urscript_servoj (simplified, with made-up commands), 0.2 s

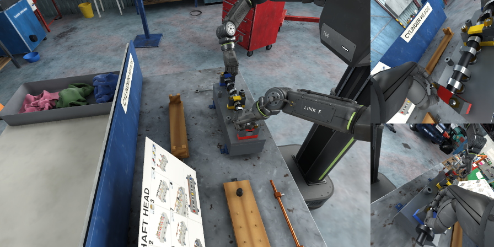R joints 81 57 -103 102 115 -51 -66, 447 -175 180, 0 -1 -100, -11 99 -1, 3, tips 16 28 91, 16 49 91, 6 37 57, -8 33 51, -17 33 46. L joints 77 58 -99 114 49 -46 45, 499 180 180, -2 1 -100, -89 45 2, 2, tips 14 -28 90, 15 -50 91, 6 -37 58, -8 -34 52, -18 -33 47. Torso joints 853. Base. Camera 710 674 773, 0 -68 -73, -99 9 -9
right: servoj([1.4158, 0.9872, -1.7936, 1.7791, 2.0124, -0.8885, -1.1562])
right: rq_move(247)
right: set_thumb([0.016, 0.028, 0.091])
right: set_index([0.016, 0.049, 0.091])
right: set_middle([0.006, 0.037, 0.057])
right: set_ring([-0.008, 0.033, 0.051])
right: set_little([-0.017, 0.033, 0.046])
left: servoj([1.3422, 1.0159, -1.7366, 1.9928, 0.8573, -0.7996, 0.7889])
left: rq_move(247)
left: set_thumb([0.014, -0.028, 0.090])
left: set_index([0.015, -0.050, 0.091])
left: set_middle([0.006, -0.037, 0.058])
left: set_ring([-0.008, -0.034, 0.052])
left: set_little([-0.018, -0.033, 0.047])
set_torso([0.853])
set_base([0.000, 0.000, 0.0000])

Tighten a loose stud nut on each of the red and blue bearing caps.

right: servoj([1.4913, 1.1027, -1.9297, 2.0085, 1.5117, -0.5652, -0.2707])
right: rq_move(255)
right: set_thumb([0.016, 0.039, 0.084])
right: set_index([0.018, 0.039, 0.085])
right: set_middle([0.006, 0.037, 0.054])
right: set_ring([-0.008, 0.033, 0.049])
right: set_little([-0.017, 0.033, 0.045])
left: servoj([1.4470, 1.0035, -1.8434, 1.8175, 1.5752, -0.5939, -0.2767])
left: rq_move(255)
left: set_thumb([0.017, -0.043, 0.081])
left: set_index([0.018, -0.035, 0.082])
left: set_middle([0.006, -0.037, 0.056])
left: set_ring([-0.008, -0.034, 0.051])
left: set_little([-0.017, -0.034, 0.045])
set_base([0.000, 0.000, 0.0001])
